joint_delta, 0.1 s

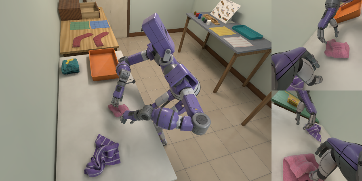R joints 89 26 -65 118 46 -72 30, 468 71 89, 7 9 -99, 62 77 12, 56, tips 15 12 125, 21 83 125, 4 83 126, -12 84 122. L joints 77 88 -51 127 86 -44 -2, 442 256 102, 6 -6 -100, -77 64 -8, 25, tips 14 -27 125, 21 -67 125, 4 -67 125, -13 -68 122. Torso joints 343. Base. Camera 619 855 1034, -23 -66 -71, -96 28 5

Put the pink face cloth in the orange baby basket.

R525474492465550482464492t500503500i500499500m500499500r500494500 L497508499497513509486501t500500500i500500500m500500500r500499500 B500500500
